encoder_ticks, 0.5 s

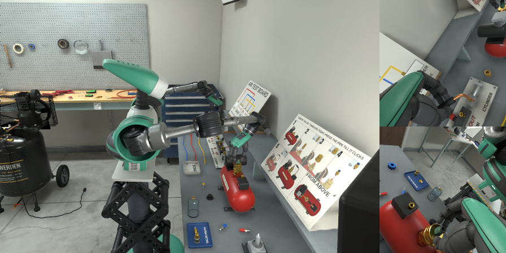R joints 110 7 -118 55 -49 115 21, 485 -90 228, 0 -1 -100, -93 -37 1, 23, tips 15 28 124, 24 66 125, 6 66 125, -10 40 66, -22 39 60. L joints 85 91 -64 113 101 -68 -7, 443 351 302, 1 0 -100, -87 50 0, 8, tips 15 -35 124, 24 -58 125, 6 -58 125, -10 -43 56, -22 -42 51. Torso joints 299. Base. Camera 184 -1119 818, 6 93 -37, 100 -6 0
3302,2128,706,2672,1493,3351,2292,23,15,28,124,24,66,125,6,66,125,-10,40,66,-22,39,60,3010,3078,1316,3333,3192,1277,1966,8,15,-35,124,24,-58,125,6,-58,125,-10,-43,56,-22,-42,51,299,0,0,2048

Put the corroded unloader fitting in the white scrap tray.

3301,2270,727,2744,1668,3153,2777,9,15,35,124,24,58,125,6,58,125,-10,40,66,-22,39,60,3010,3079,1315,3331,3195,1278,1962,0,16,-47,120,23,-51,123,6,-52,123,-10,-43,56,-22,-42,51,299,0,0,2048
